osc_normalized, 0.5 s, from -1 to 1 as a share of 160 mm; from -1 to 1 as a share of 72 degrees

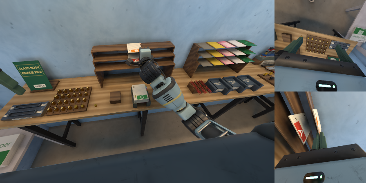R 672 -105 1123, 100 2 -1, 1 1 100, 1. L 384 369 1171, 0 0 -100, 0 100 0, 110. Base. Head -8 49. Camera 158 -11 1372, 65 -9 -76, -14 -99 0

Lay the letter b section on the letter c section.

[-0.674, -0.022, -0.086, 0.000, 0.000, 0.000, 1.00, 0.000, 0.000, 0.000, 0.000, 0.000, 0.000, -1.00, 0.000, 0.000, 0.000, 0.000, 0.000]
